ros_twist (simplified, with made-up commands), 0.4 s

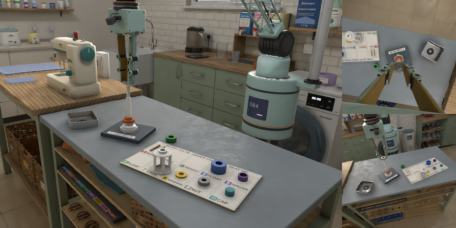R 926 -82 236, 0 0 -100, 5 -100 0, 36. Camera 1529 843 477, -63 -70 -33, -75 66 3

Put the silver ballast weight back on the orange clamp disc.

twist: {linear: {x: -0.001, y: -0.001, z: -0.104}, angular: {x: 0.00, y: 0.00, z: 0.00}}
gripper: {position: 0.026}
